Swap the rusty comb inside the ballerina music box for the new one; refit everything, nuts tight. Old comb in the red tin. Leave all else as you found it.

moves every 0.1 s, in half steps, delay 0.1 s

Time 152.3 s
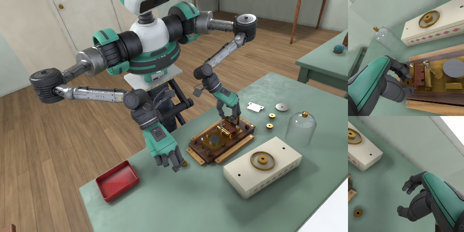C539 R475629354500600500557500418038t515520624i523574625m506573625r490540566l479539559e380576401 L530651417500600500413500549016t516471624i524440625m506439625r490458556l478458551e564589493

L501500502500508500500m500499500r500501500
L500500503500514500500t500501500i500498500m500498500
L498500501500534500500t500501500i500498500m500498500
L500500500501556502500t500503500i500497500m500497500
L500500500501580502500t500503500m500497500e531484564
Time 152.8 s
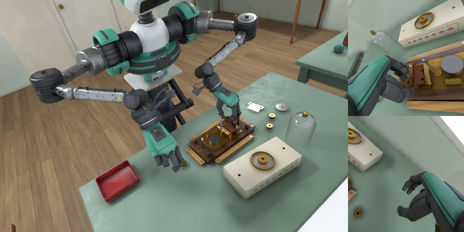C539 R475629354500600500557500418038t515520624i523574625m506573625r490540566l479539559e380576401 L530651417500600500420500560021t516473624i524437626m507437625r490458556l478458551e566589496

L500500500500596500500t500501500i500497500m500496500r500500501l500501501
L500498500498604501500t499499500i500497500r500502503e525480570
L500498500498604501500r500501506l501502505
L499498498498596501500r500501504l501501503e510478535
L499498498500586503500r500500503l501501506
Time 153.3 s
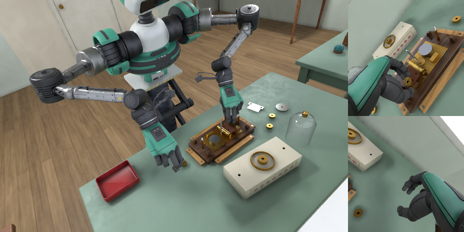C539 R475629354500600500557500418038t515520624i523574625m506573625r490540566l479539559e380576401 L530651417500600501489499599027t515475624i524433626m507432625r490460559l478459553e572584512

L499496498500580503500r500500502
L499496498498578501500r500500502l500501504
L499498498498578501500r500500502e495514482
L500500500500584500500r500500502
L499498498500594500500r500500502
